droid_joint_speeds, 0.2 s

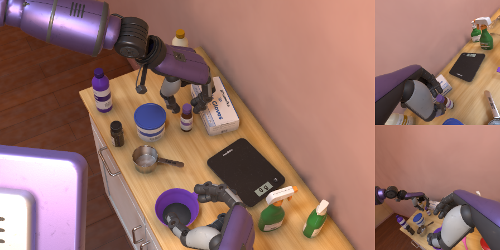R joints 70 38 -72 138 -148 56 -59, 561 96 260, -8 86 -50, 100 8 -1, 70, tips 26 34 218, 42 129 219, 11 130 219, -17 70 116, -37 69 104. L joints 124 58 -130 104 86 -38 24, 814 434 118, 0 2 -100, -91 41 1, 36, tips 26 -51 217, 42 -113 219, 11 -113 219, -17 -71 115, -37 -69 104. Torso joints 398. Camera 183 -345 1388, 37 46 -81, 79 -61 2

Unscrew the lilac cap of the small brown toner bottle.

[-0.01, 0.01, 0.00, 0.01, -0.01, -0.01, 0.00, 0.59, 0.000, 0.000, 0.000, 0.000, 0.000, 0.000, 0.000, 0.000, 0.000, 0.000, 0.000, 0.000, 0.000, 0.000, 0.000, -0.55, 0.16, 0.73, -0.29, 0.80, -0.23, -1.63, 0.78, 0.000, 0.000, 0.000, 0.000, 0.000, 0.000, 0.000, 0.000, 0.000, 0.000, 0.000, 0.000, 0.000, 0.000, 0.000, 0.004]
